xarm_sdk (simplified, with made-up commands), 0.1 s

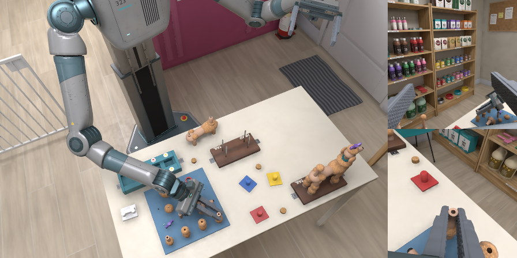R 769 -139 881, 67 42 -61, 53 -85 0, 14. L 594 390 1338, 58 -81 -7, -80 -59 13, 128. Base. Camera 1036 -337 2018, -48 26 -84, 58 81 -8
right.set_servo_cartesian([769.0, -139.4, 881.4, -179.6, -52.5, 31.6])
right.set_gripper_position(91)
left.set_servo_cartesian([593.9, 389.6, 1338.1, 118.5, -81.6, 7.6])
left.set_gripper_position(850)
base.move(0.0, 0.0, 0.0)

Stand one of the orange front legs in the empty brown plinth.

right.set_servo_cartesian([769.3, -139.7, 903.2, -179.7, -52.5, 31.6])
right.set_gripper_position(0)
left.set_servo_cartesian([594.1, 389.6, 1338.0, 118.8, -81.7, 7.3])
base.move(-0.2, 0.2, 0.0)
